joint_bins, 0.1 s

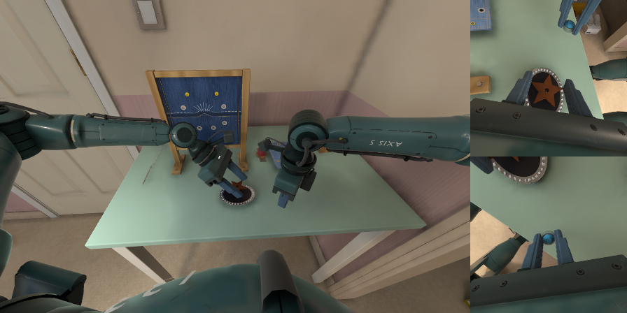R joints 98 28 -98 112 -85 84 -165, 382 -63 64, -1 -1 -100, 93 -37 -1, 21. L joints 93 50 -106 112 120 -41 130, 410 61 59, -4 -71 -71, -100 6 0, 54. Torso joints 257. Base. Camera 112 16 432, 74 15 -66, 19 -98 0

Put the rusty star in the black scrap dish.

128 128 128 128 128 128 128 0 128 138 129 132 129 124 122 101 128 128 128 128
